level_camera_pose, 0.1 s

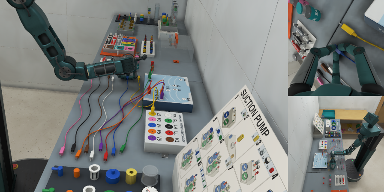R -25 686 1467, 1 81 59, -1 59 -81, 10, tips 0 -10 153, 13 7 152, -13 8 152. Base. Camera 705, 4 48 88, 100 -9 0
R494672617501581559499559419010t500500500i500500500m500500500 B500500500

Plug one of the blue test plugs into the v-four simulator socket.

R494673617501581559499559419000t500505497i492496497m507496497
